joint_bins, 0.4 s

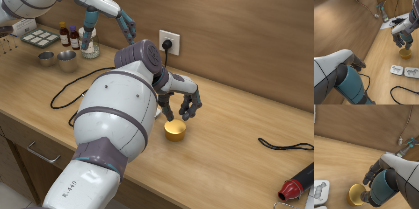R joints 106 21 -77 89 -137 75 -121, 860 72 92, 1 1 -100, 99 14 1, 20, tips 21 38 153, 30 78 155, 6 78 154. L joints 77 53 -25 122 51 -97 40, 702 302 223, 0 0 -100, -100 0 0, 119, tips 22 14 152, 30 -130 154, 6 -130 154. Torso joints 348. Camera 649 -553 691, 18 74 -65, 97 -24 0

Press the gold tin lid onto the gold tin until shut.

139 139 134 163 139 154 140 112 128 117 128 128 139 128 128 139 128 128 128 128 128 128 128 128 255 128 128 128 128 128 128 128 128 128 128
